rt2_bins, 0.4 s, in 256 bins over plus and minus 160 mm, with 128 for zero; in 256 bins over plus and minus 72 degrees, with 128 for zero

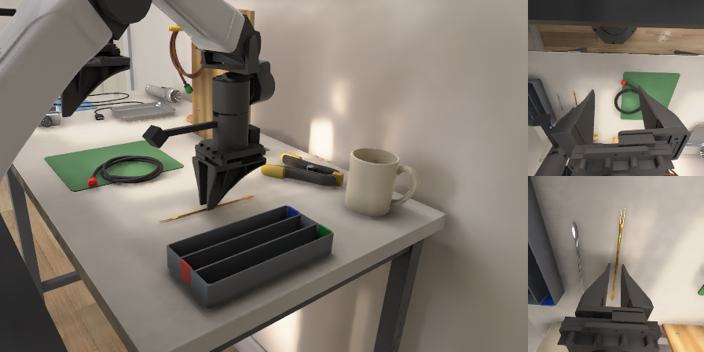R 443 -125 18, 0 -1 -100, 2 100 -1, 20. L 272 32 163, -4 -1 -100, -12 99 -1, 75. Camera 110 -664 339, 59 70 -40, 78 -62 5

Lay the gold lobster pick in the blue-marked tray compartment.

0 128 129 123 129 128 128 225 128 128 128 128 128 128 0
